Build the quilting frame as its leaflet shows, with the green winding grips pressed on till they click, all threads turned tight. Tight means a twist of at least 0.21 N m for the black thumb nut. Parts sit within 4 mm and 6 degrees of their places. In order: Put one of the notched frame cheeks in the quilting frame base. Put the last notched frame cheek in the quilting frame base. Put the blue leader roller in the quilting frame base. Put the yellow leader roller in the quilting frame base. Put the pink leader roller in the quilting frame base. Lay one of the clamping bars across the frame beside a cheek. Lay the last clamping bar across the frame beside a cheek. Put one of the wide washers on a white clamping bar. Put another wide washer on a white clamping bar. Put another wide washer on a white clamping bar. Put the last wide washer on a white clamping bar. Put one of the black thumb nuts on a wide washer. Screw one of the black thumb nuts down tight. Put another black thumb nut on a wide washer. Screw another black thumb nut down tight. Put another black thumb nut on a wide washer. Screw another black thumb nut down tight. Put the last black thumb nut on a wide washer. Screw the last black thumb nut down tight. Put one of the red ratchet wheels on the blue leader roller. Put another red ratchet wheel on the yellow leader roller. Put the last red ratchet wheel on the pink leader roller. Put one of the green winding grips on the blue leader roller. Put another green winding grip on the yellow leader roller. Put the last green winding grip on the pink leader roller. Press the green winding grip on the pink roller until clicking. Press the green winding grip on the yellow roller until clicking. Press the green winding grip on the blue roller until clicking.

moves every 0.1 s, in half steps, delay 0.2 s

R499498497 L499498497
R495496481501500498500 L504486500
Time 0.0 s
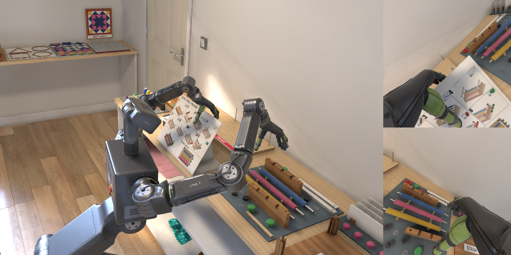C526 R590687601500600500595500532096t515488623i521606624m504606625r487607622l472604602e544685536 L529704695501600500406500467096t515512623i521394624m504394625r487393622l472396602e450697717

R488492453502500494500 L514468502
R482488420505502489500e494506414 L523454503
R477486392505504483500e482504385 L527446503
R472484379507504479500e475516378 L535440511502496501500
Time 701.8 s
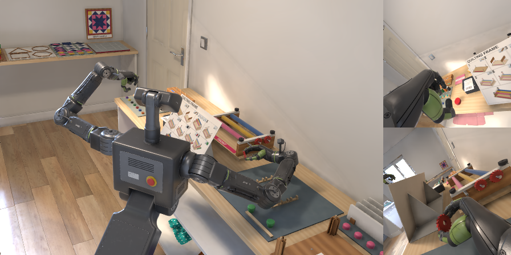C526 R584738672404528505505500600040t515519624i524573625m507573625r490543555l478542551e593737580 L430678728527591532442542430016t517474607i517431608m506456574r490460566l478461560e359700671

R529504528465550538500
R525504529465552538500
R522504526464552536500
R519504523464550536500
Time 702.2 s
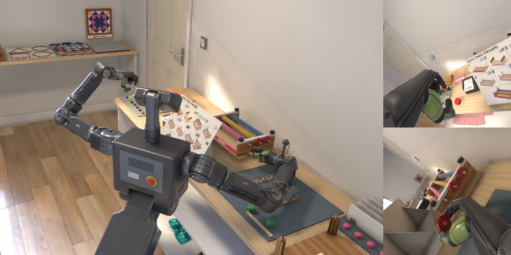C526 R592738680407506537537532587040t515519624i524573625m507573625r490543556l478542551e594735572 L430678728527591532442542430016t517474607i517431608m506456574r490460566l478461560e359700671

R516502522465552538500
R512502521465550538500
R505500519468544535500e515446495
R500500519472540529500e513454506
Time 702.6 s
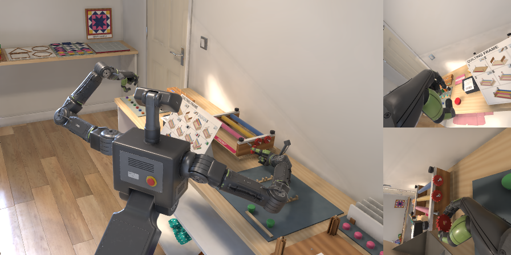C526 R596739686424498565551561561040t515519624i524573625m507573625r490543556l478542551e596728566 L430678728527591532442542430016t517474607i517431608m506456574r490460566l478461560e359700671

R497500516477532523500e508472510
R494498513483524519500e505484513
R496498506491514512500
hold
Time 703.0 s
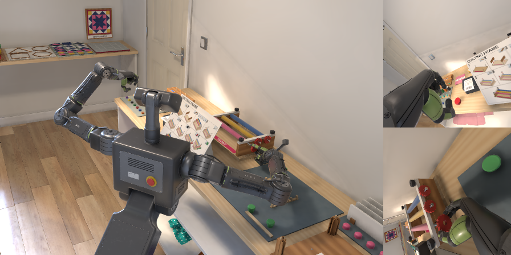C526 R597739691448499585548583530039t515519624i524573625m507573625r490543556l478542551e598718567 L430678728527591532442542430016t517474607i517431608m506456574r490460566l478461560e359700671

hold
hold
R500498500
hold
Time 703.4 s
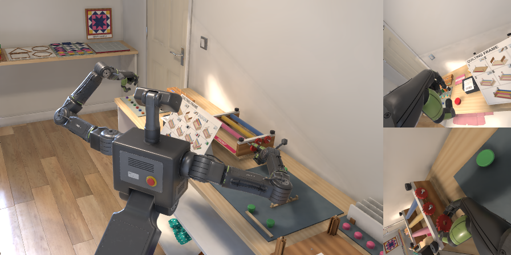C526 R597739692452499587546585526039t515519624i524573625m507573625r490543556l478542551e598718567 L430678728527591532442542430016t517474607i517431608m506456574r490460566l478461560e359700671

R500498500
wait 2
R498498501
R495500504
R494500506
R493500509
R495500508
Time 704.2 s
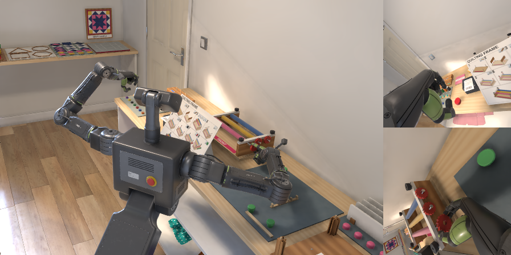C526 R597740692451499587546585526039t515519624i524573625m507573625r490543556l478542551e598719568 L430678728527591532442542430016t517474607i517431608m506456574r490460566l478461560e359700671

R494500506499500498500
R494498506
R494498506
R496498506
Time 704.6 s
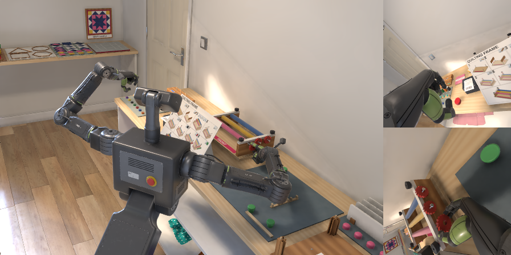C526 R595740694451500587547585526039t515519624i524573625m507573625r490543556l478542551e598719570 L430678728527591532442542430016t517474607i517431608m506456574r490460566l478461560e359700671

R496498506
R496498506
R496498508
R496498508
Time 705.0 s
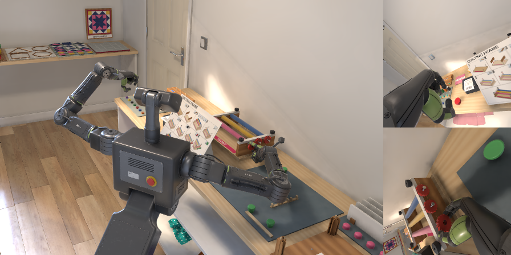C526 R594740696451500587547585526039t515519624i524573625m507573625r490543556l478542551e598720572 L430678728527591532442542430016t517474607i517431608m506456574r490460566l478461560e359700671

R495498508
R493498509
R495498508
R495498508
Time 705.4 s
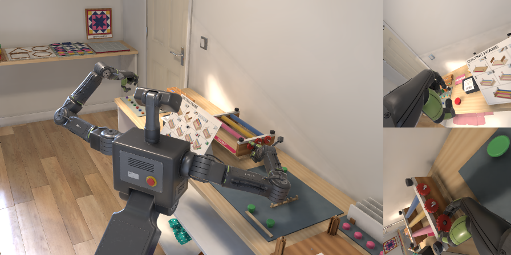C526 R593740698451500587547585526039t515519624i524573625m507573625r490543556l478542551e598721574 L430678728527591532442542430016t517474607i517431608m506456574r490460566l478461560e359700671

R495498508
R495498508
R495498508
R496498506
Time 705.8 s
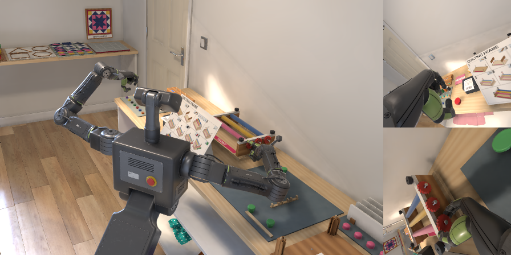C526 R592740700451500587547585526039t515519624i524573625m507573625r490543556l478542551e598722575 L430678728527591532442542430016t517474607i517431608m506456574r490460566l478461560e359700671

hold
hold
Rt501516497i499491498m499492498
Rt500506499i500497499m500497499
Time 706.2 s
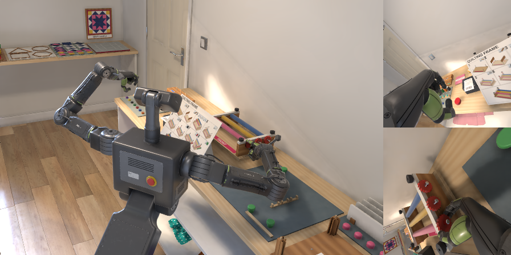C526 R591740701451500587547585526039t515519624i524573625m507573625r490543556l478542551e598722577 L430678728527591532442542430016t517474607i517431608m506456574r490460566l478461560e359700671

Rt500499500i500501500m500501500
Rt500497500i500503500m501503500
Rt500496500i500505500m500505500
Rt500496500i500506500m500506500r500499502l500499501
Ri500504500r500498506l500498505
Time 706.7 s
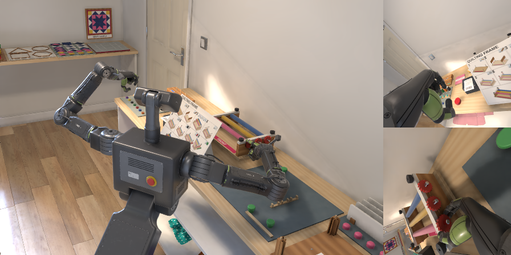C526 R591740701451500587547585526044t515516624i524576625m507575625r490543556l478542551e598722577 L430678728527591532442542430016t517474607i517431608m506456574r490460566l478461560e359700671

Rt500499500m500502500r500498504l500498504
Rr500498507l501499506
hold
Rr500499505l501500504
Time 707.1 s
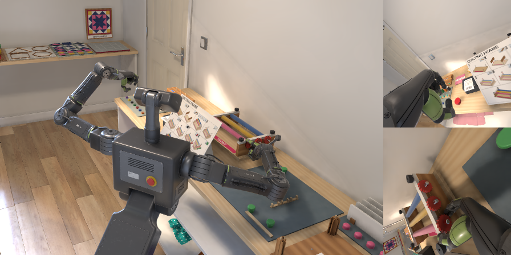C526 R591740701451500587547585526052t515513624i524580625m507580625r490541560l478540555e598722577 L430678728527591532442542430016t517474607i517431608m506456574r490460566l478461560e359700671

hold
hold
R508498482t500503500i500499500m500499500
R519498463498500501500t501509500i499496500m500496500r500500499l500500499
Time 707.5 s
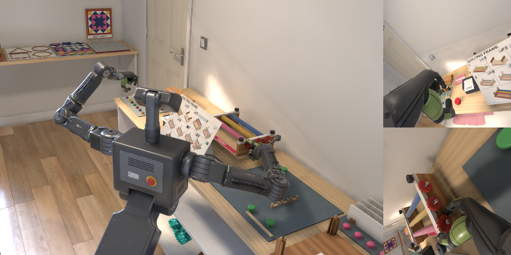C526 R591740701451500587547585526052t515513624i524580625m507580625r490540565l479539559e598722577 L430678728527591532442542430016t517474607i517431608m506456574r490460566l478461560e359700671

R525496453494498496500t500504500i499498500m500499500r500501500l500499500
R528494454487494488500t500499500i500500501l500500501
R533488462474490475500i500501500r500500501l500500501
R539480471462488465500
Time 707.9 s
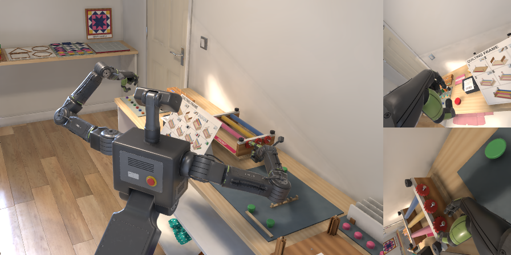C526 R595740694451504587548584524044t515519624i523578625m507578625r490540565l479539559e599718570 L430678728527591532442542430016t517474607i517431608m506456574r490460566l478461560e359700671

R542478476455486459500t500498500
R545480477454484455500
R547484477452484456500
R553488475452484456500
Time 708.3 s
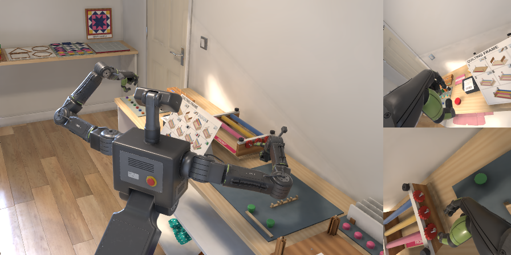C526 R604738687449541576568573507049t515515624i523579625m507579625r490540566l478539560e600714575 L430678728527591532442542430016t517474607i517431608m506456574r490460566l478461560e359700671

R556492473451484454500
R557498471451484454500e498472547
R558506466451486454500e497476539
R557514464452486456500e496482531
